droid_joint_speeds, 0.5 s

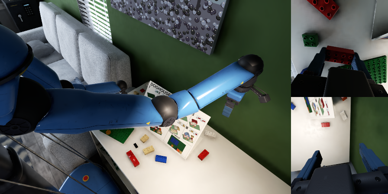R joints 18 57 55 3 -103 -115, 719 -414 422, 17 0 -99, 98 13 17, 94. L joints -10 17 58 0 -75 0, 514 139 48, 0 1 -100, -18 -98 -1, 62. Torso joints 800. Base. Camera 126 -548 978, 45 53 -72, 76 -65 0

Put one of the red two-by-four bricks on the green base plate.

[0.00, 0.01, -0.02, 0.00, 0.01, 0.00, 0.00, -0.09, -0.56, 0.85, 0.00, -0.28, -1.37, 0.44, 0.000, 0.000, 0.000, 0.000]
